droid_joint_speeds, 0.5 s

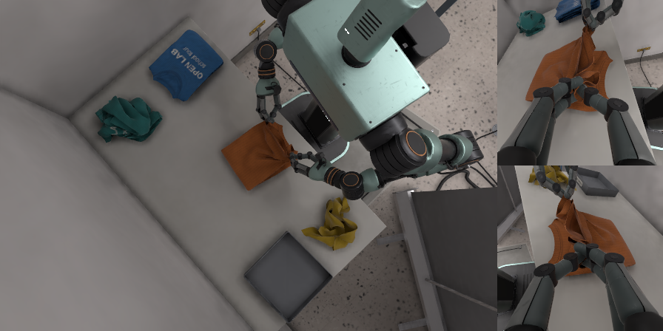R joints -59 4 137 63 -59 -20, 207 -72 94, 37 77 -51, 92 -22 34, 0, tips 0 0 144, 12 -1 146, -12 6 147. L joints -57 20 137 67 -52 -13, 212 91 94, 32 -76 -57, -93 -13 -35, 0, tips 0 2 144, 12 -4 147, -12 -3 146. Torso joints 755. Base. Camera 438 133 1322, -6 -9 -99, -84 54 0

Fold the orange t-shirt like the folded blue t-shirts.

[0.00, 0.00, 0.00, 0.00, 0.00, 0.00, 1.00, 0.000, 0.000, 0.000, 0.000, 0.000, 0.000, 0.000, 0.000, 0.000, -0.01, -0.01, 0.00, 0.00, 0.01, -0.01, 1.00, 0.000, 0.000, 0.000, 0.000, 0.000, 0.000, 0.000, 0.000, 0.000, 0.000, 0.000, 0.000, 0.000]
